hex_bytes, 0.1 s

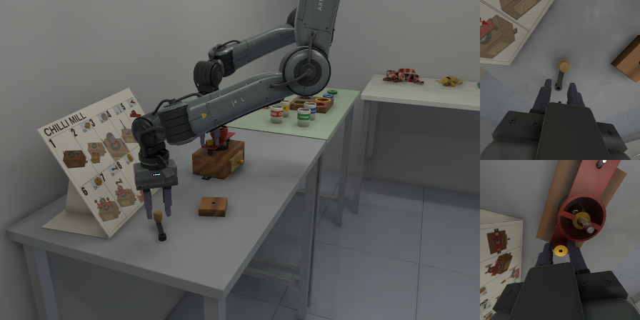R -94 466 1275, -1 100 0, 99 1 17, 33. L -196 519 929, 0 100 0, 95 0 31, 34. Base. Camera 581, 0 38 92, 100 0 0

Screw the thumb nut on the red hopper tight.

8007FF8007F07FF52BA61800800800800800800A47800800800
